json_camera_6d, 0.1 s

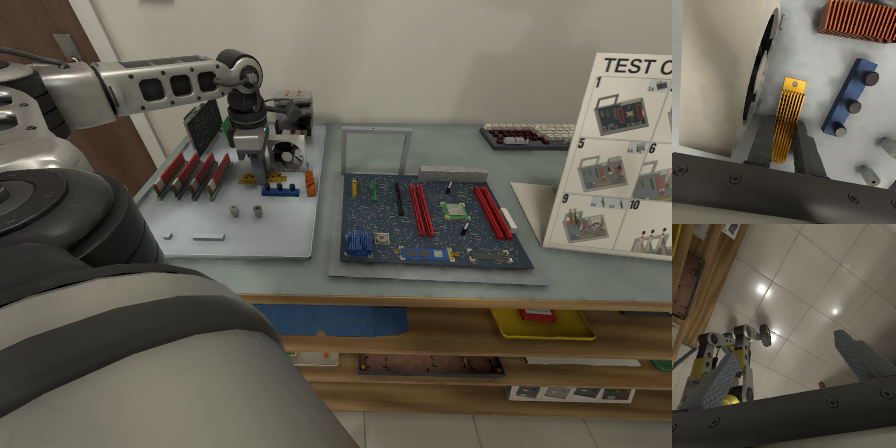R 515 210 -69, 0 71 70, 69 51 -52, 110. L -163 -107 616, 0 71 70, 7 70 -71, 21. Base. Head 46 45. Camera 373, 0 -71 -70
{"right": {"position": [0.515, 0.210, -0.069], "rotation": [0.723, -0.485, 0.491, 0.691, 0.508, -0.515], "gripper": 0.110}, "left": {"position": [-0.163, -0.107, 0.616], "rotation": [0.998, -0.048, 0.049, 0.068, 0.700, -0.711], "gripper": 0.021}, "base": [0.000, 0.000, 0.000], "head": [0.809, 0.779]}

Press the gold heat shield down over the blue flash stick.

{"right": {"position": [0.515, 0.210, -0.069], "rotation": [0.723, -0.485, 0.491, 0.690, 0.508, -0.515], "gripper": 0.110}, "left": {"position": [-0.163, -0.108, 0.614], "rotation": [0.998, -0.048, 0.049, 0.068, 0.700, -0.711], "gripper": 0.000}, "base": [0.000, 0.000, 0.000], "head": [0.807, 0.779]}
